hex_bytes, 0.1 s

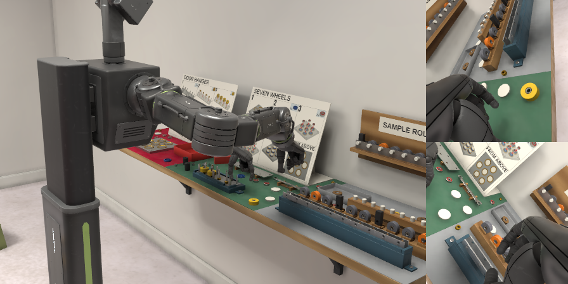R 216 486 1440, 0 100 0, 60 0 80, 12, tips 14 22 91, 14 57 92, 5 36 62, -9 34 55, -18 33 50. L 97 569 1632, -1 100 0, -98 -1 21, 34, tips 12 -7 105, 12 -71 106, 5 -36 62, -8 -34 55, -18 -32 49. Base. Camera 640, 0 27 96, 100 -1 0

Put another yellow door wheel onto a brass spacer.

800800800800800800D8680080080080080080080080080080080080080080080086C78B85980080280C91C800800800800800800800800800800800800800800800800800800
